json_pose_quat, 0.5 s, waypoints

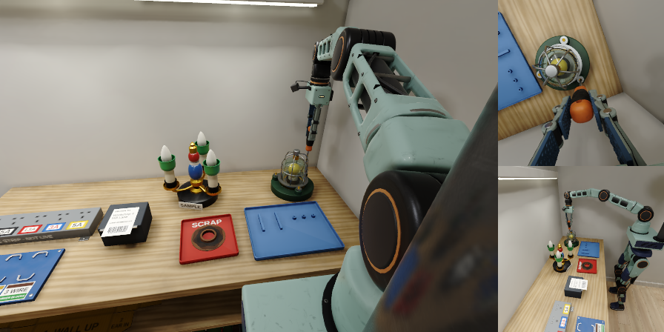R 710 -174 234, 2 0 -100, 99 -11 2, 31. Base. Camera -87 187 580, 85 -13 -51, -14 -99 2
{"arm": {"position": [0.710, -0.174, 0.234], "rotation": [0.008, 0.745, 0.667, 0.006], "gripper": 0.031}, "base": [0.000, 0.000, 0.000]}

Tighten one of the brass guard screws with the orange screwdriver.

{"arm": {"position": [0.710, -0.177, 0.229], "rotation": [0.004, 0.991, 0.136, 0.009], "gripper": 0.000}}
